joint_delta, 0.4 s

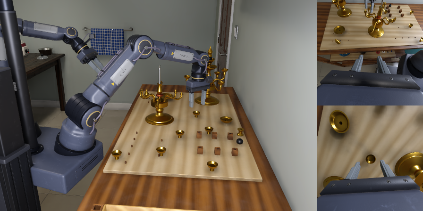R joints 16 40 -32 55 5 75 89, 502 -546 84, 0 0 -100, -77 63 0, 60. L joints -3 22 33 98 7 47 124, 417 -67 229, 7 -68 -73, -99 -10 0, 42. Torso joints 503. Base. Camera -794 -830 581, 87 33 -36, 35 -94 0

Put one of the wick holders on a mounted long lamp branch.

R502506501511502483500500 L500500500499500500500500 B500500500
